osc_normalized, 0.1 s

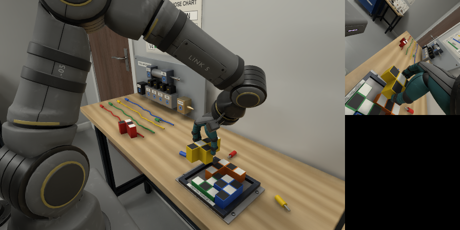R 412 -6 104, 3 -1 -100, 13 99 0, 46, tips 10 11 105, 18 69 106, 3 69 107. Base. Camera 67 -313 407, 56 72 -42, 78 -62 -3

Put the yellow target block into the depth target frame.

[-0.017, -0.010, -0.031, 0.000, -0.001, 0.028, 0.23, 0.000, 0.000, 0.000, 0.000, 0.000, 0.000, 0.000, 0.000, 0.000, 0.000, 0.000, 0.000]
